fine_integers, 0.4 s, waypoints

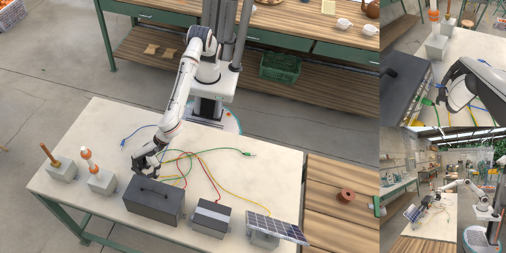R 828 -96 897, 44 22 -87, -5 -96 -27, 0, tips 25 51 155, 26 80 157, 9 64 89, -15 61 79, -31 59 72. Base. Camera 1320 202 1985, -60 -14 -79, -26 97 3
82772,-9555,89679,-28117,1556,-6380,0,2530,5116,15452,2581,7980,15681,920,6433,8905,-1466,6119,7922,-3116,5915,7222,0,0,0

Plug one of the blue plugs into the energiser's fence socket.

83988,-9555,89647,-28225,2578,-6582,0,2753,6820,14649,2880,6484,14780,921,6433,8920,-1416,6184,7927,-3042,5914,7237,-10,1,0
